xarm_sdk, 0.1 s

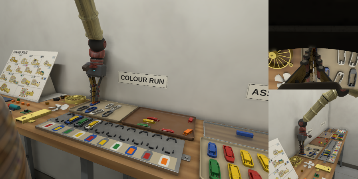R 715 232 36, 1 7 -100, 5 -100 -7, 0. Base. Camera 85 -257 267, 90 38 -22, 40 -92 4
arm.set_servo_cartesian([715.5, 231.8, 36.2, -176.3, -0.5, 2.9])
arm.set_gripper_position(0)
base.move(0.0, 0.0, 0.0)

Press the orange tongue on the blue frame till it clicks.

arm.set_servo_cartesian([706.4, 229.8, 11.2, -176.2, 0.3, 2.9])
base.move(0.0, 0.1, 0.0)
